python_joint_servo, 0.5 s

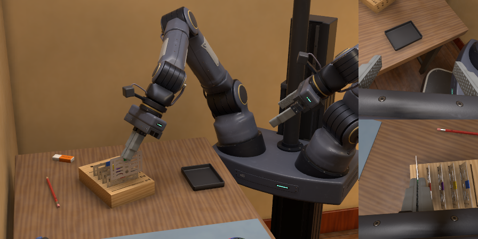R joints -7 34 14 77 122 -59 62, 639 -190 978, 53 -23 -82, -40 -92 0, 1. L joints -30 -5 -23 107 26 69 102, 364 104 1062, 12 -74 -67, -98 -21 6, 110. Torso joints 397. Camera 1743 635 1644, -79 -48 -38, -52 85 0
right.servo_j([-0.124, 0.586, 0.243, 1.338, 2.127, -1.022, 1.077])
right.gripper.move(0.001)
left.servo_j([-0.532, -0.089, -0.399, 1.869, 0.460, 1.197, 1.776])
left.gripper.move(0.110)
torso.move(0.397)

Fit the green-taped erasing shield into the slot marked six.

right.servo_j([0.015, 0.428, 0.256, 1.447, 2.192, -0.964, 0.944])
right.gripper.move(0.000)
